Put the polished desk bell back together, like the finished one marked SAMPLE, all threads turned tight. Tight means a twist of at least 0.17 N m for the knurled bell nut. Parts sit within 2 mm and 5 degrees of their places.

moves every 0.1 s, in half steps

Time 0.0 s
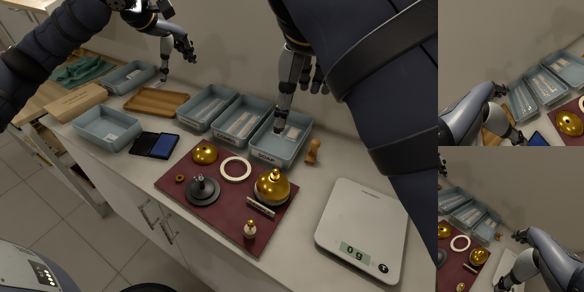C545 R527549322500600500556500583096t515488623i521606624m504606625r487607622l472604602e540541237 L470568393500600500444500417096t515512623i521394624m504394625r487393622l472396602e384555378

hold
B500500494
B500500479
L502500498 B500500461
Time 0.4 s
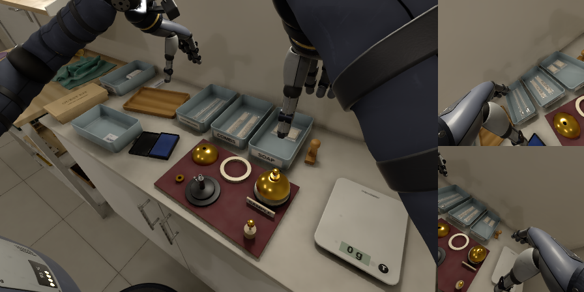C545 R529549318500600500559500581096t515488623i521606624m504606625r487607622l472604602e540541234 L475568391500600500441500419096t515512623i521394624m504394625r487393622l472396602e387555379

R505500494 B500500449
L507498495 B500500446
B500500454
B500500470
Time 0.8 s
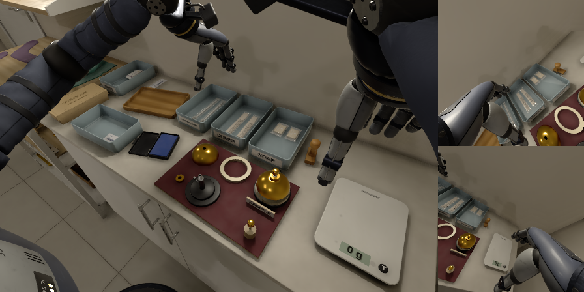C545 R539549298500600500570500571096t515488623i521606624m504606625r487607622l472604602e535541214 L496568378500600500430500429096t515512623i521394624m504394625r487393622l472396602e406555380

L493500505
R495500508 L493502507
R497500506
hold
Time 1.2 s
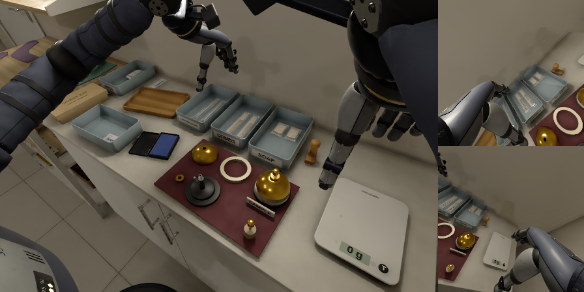C545 R538549298500600500571500571096t515488623i521606624m504606625r487607622l472604602e535541211 L496568379500600500429500429096t515512623i521394624m504394625r487393622l472396602e409555380

L500498496
hold
hold
hold
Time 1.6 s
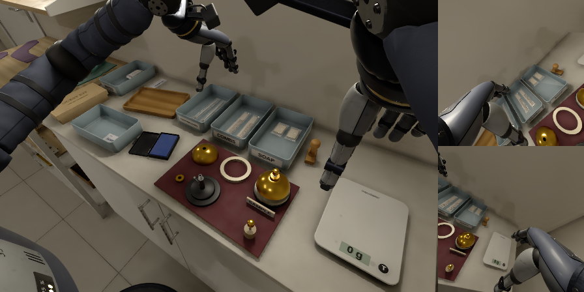C545 R538549298500600500571500571096t515488623i521606624m504606625r487607622l472604602e535541212 L496568378500600500429500429096t515512623i521394624m504394625r487393622l472396602e408555380

hold
hold
hold
Lr500504501
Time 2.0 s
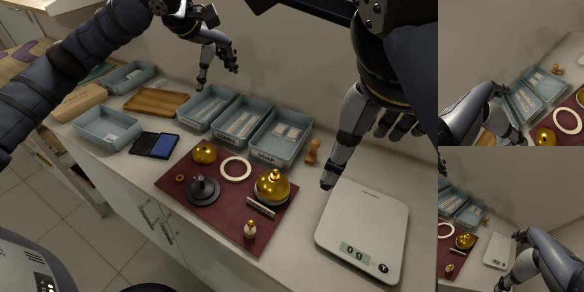C545 R538549298500600500571500571096t515488623i521606624m504606625r487607622l472604602e535541212 L496568378500600500429500429096t515512623i521394624m504394625r487393622l472396602e408555380

Li501500500m501500500r500524499l501512505
Li502500500m502500500r501557481l504543504
Li502500500r502558455l507562480
Lr503535451l505547455
